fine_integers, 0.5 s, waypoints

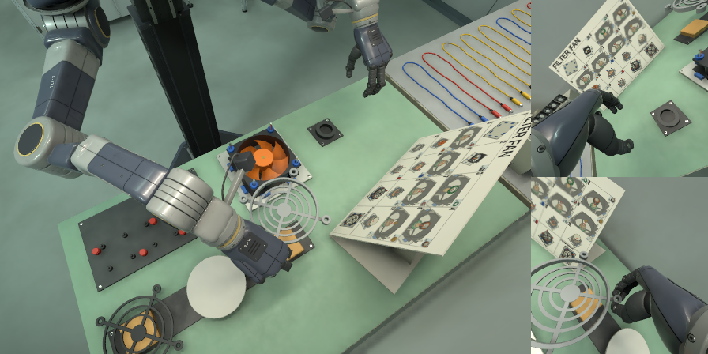R 681 -78 137, -7 18 -98, 91 42 1, 9, tips 16 35 124, 23 59 125, 6 58 124, -10 43 56, -22 42 51. L 423 350 146, 1 0 -100, -100 0 -1, 62, tips 15 -8 124, 23 -85 125, 6 -85 125, -10 -40 66, -22 -39 60. Base. Camera 785 -153 680, -40 24 -88, 51 86 0
68132,-7787,13687,-16026,-25127,-1625,862,1564,3517,12386,2340,5932,12527,626,5826,12432,-1010,4267,5590,-2181,4160,5088,42300,34972,14581,-22150,22211,-104,6172,1489,-828,12442,2342,-8511,12544,584,-8489,12545,-1025,-4046,6598,-2170,-3887,5980,0,0,0

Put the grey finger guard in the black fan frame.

56324,-4130,13703,-15891,-25139,-1617,0,1712,5721,11484,2113,4700,12044,548,4946,12043,-1027,4279,5578,-2139,4156,5090,42269,34953,14610,-22122,22215,-98,6170,1502,-831,12441,2337,-8498,12545,581,-8506,12548,-1030,-4041,6593,-2165,-3921,5922,-5,-4,-3
